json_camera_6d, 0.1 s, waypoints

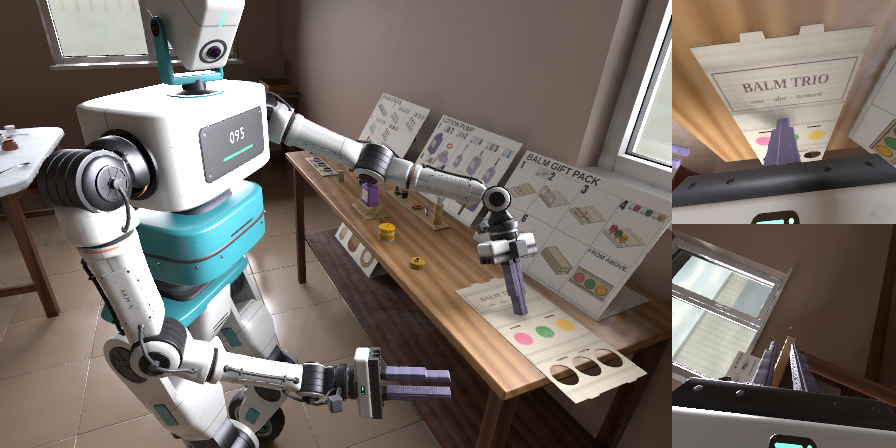R 204 305 785, 98 -5 -19, 9 97 23, 24. L 424 195 952, 21 98 -2, 91 -19 36, 0. Base. Camera 628, 1 -89 -46
{"right": {"position": [0.204, 0.305, 0.785], "rotation": [-0.172, 0.242, -0.955, 0.090, 0.969, 0.229], "gripper": 0.024}, "left": {"position": [0.424, 0.195, 0.952], "rotation": [-0.351, 0.089, 0.932, 0.913, -0.187, 0.362], "gripper": 0.000}, "base": [0.000, 0.000, 0.000]}

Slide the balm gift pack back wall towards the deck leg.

{"right": {"position": [0.205, 0.306, 0.786], "rotation": [-0.171, 0.241, -0.955, 0.088, 0.969, 0.229], "gripper": 0.024}, "left": {"position": [0.386, 0.200, 0.964], "rotation": [-0.336, 0.078, 0.939, 0.922, -0.177, 0.344], "gripper": 0.000}, "base": [0.000, 0.000, 0.000]}
